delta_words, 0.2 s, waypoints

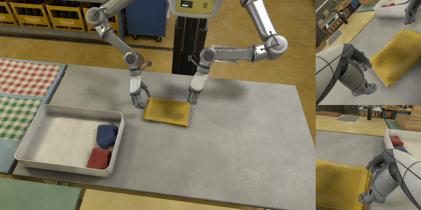R -54 996 814, 46 87 -17, -34 0 -94, 69, tips 12 9 134, 25 94 136, 6 94 135, -12 95 131. L 188 954 807, 0 100 0, 41 0 91, 44, tips 14 -21 134, 24 -81 135, 6 -81 135, -11 -81 131. Base. Camera 1065, 1 79 62, 100 -1 0

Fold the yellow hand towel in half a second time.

R right 5 down 18 near 10 tipnear 2 cw 3 tipright 5 open 1t500499500i500501500m500500500r500501501 L right 1 down 1 open 1t500500500i501499500m500500500 B500499500
